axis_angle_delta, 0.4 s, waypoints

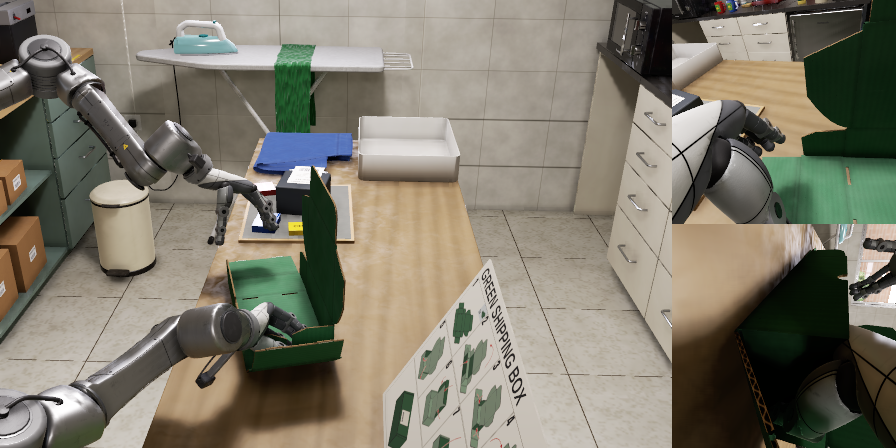R 814 -112 25, 80 0 -61, 0 100 0, 0, tips 17 43 134, 23 56 135, 6 56 134, -11 55 130. L 764 190 115, 15 -37 -92, -90 -43 2, 104, tips 9 10 133, 25 -112 135, 6 -113 136, -11 -113 131. Base. Camera 626 -1158 792, 21 87 -44, 97 -23 1

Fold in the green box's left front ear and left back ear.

right position: 0.2 -0.1 -1.2; rotation: 0.06 -1.00 -0.03 1.5; gripper: 0.1; thumb: 0.4 3.4 -1.8; index: -0.3 -2.0 -1.0; middle: 0.0 -0.9 -0.4; ring: -0.1 -0.3 -0.1
left position: -1.2 2.1 -5.3; rotation: -0.15 -0.32 0.94 5.6; thumb: 0.0 0.0 0.0; middle: 0.0 0.0 0.0; ring: 0.0 0.0 0.1
